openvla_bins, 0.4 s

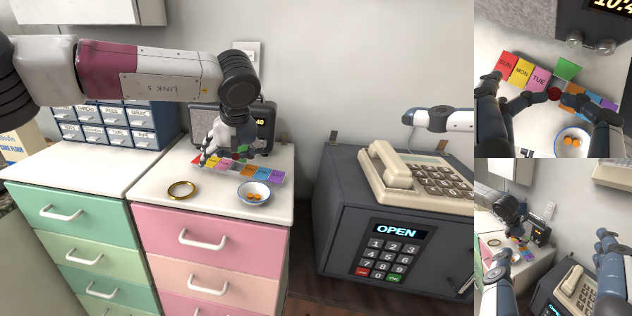R 251 -79 238, -39 -40 83, 84 -52 14, 126, tips 0 -75 145, 23 74 147, 0 74 147, -23 74 147. L -5 -3 567, -1 54 84, 100 3 -1, 16, tips 0 19 129, 23 -82 143, 0 -14 131, -23 -82 143. Camera 338, 0 -86 -50

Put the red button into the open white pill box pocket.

128 128 128 128 128 128 255 128 128 128 128 128 128 128 128 128 128 128 128 131 141 143 128 128 128 2 128 128 128 128 128 128 128 128 128 128 128 128
